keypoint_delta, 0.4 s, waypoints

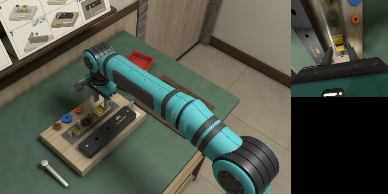R -95 886 737, 0 100 0, -77 0 64, 44. Base. Camera 992, 6 75 66, 100 -8 0

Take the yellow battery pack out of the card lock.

R500527500500500500500500500 B500500500
